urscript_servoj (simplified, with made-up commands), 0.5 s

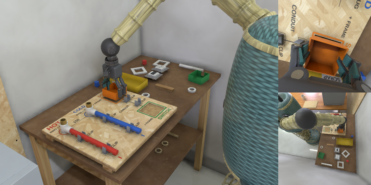R joints 124 16 32 97 -52 -46 -40, 772 -100 70, 0 0 -100, 100 -3 0, 85. Torso joints 615. Base. Camera 11 809 739, 48 -72 -50, -84 -54 -3
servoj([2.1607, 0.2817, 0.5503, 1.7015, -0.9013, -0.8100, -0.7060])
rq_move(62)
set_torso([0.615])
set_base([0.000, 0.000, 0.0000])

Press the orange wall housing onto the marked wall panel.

servoj([2.1471, 0.2663, 0.5414, 1.6966, -0.9073, -0.7975, -0.6964])
rq_move(83)
set_base([0.000, 0.000, -0.0005])
